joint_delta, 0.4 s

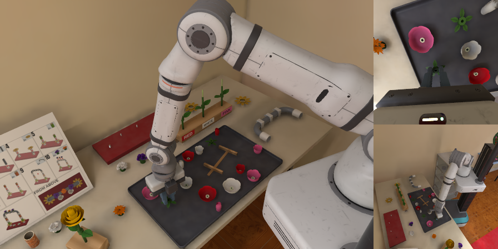R joints -50 59 105 -1 15 40, 382 389 768, 1 1 -100, 19 -98 -1, 16. Torso joints 596. Base. Camera -202 500 1553, 73 -24 -63, -36 -93 -6

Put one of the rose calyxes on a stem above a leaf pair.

R574427494499582401497 B500500500
